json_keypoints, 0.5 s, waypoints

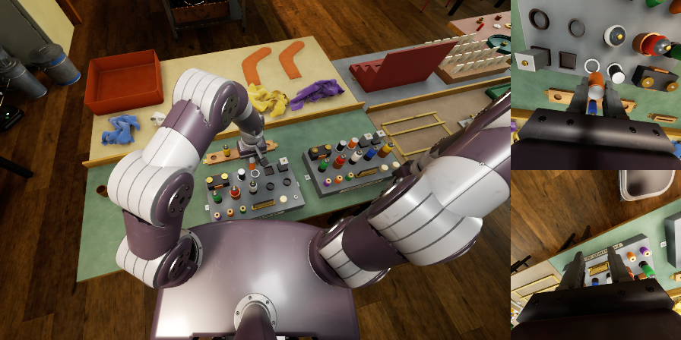R 269 -451 231, 1 -1 -100, -1 100 -1, 41. L 418 12 154, 0 1 -100, -27 96 1, 28. Base. Head 0 62. Camera 6 -2 866, 47 0 -88, 0 -100 0
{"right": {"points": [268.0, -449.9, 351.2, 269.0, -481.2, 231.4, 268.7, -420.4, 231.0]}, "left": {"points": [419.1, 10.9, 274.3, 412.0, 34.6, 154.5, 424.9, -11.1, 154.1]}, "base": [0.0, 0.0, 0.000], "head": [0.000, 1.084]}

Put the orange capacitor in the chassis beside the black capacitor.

{"right": {"points": [268.8, -449.4, 351.1, 269.1, -481.4, 231.5, 268.9, -420.5, 230.7]}, "left": {"points": [414.6, -2.5, 252.3, 411.8, 7.5, 132.3, 417.1, -12.0, 132.3]}, "base": [-0.1, -0.2, 0.000], "head": [-0.002, 1.084]}
